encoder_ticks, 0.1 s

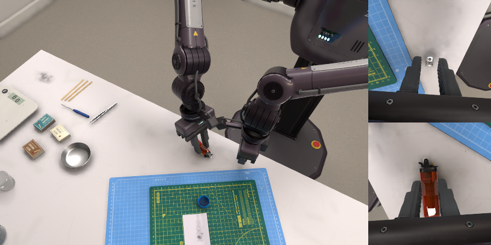R joints -50 135 22 109 -25 20 81, 495 -224 16, 13 34 -93, 94 -35 1, 22. L joints 111 -12 -121 76 -59 28 102, 472 -102 33, 0 -1 -100, -98 -21 1, 22. Torso joints 580. Camera 894 -86 765, -50 -25 -83, -49 87 3
1485,3589,2303,3284,1758,2275,2964,22,3312,1916,671,2910,1373,2372,3208,22,580

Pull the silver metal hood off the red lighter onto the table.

1482,3593,2303,3283,1756,2273,2966,0,3326,1944,689,2919,1390,2386,3171,13,580
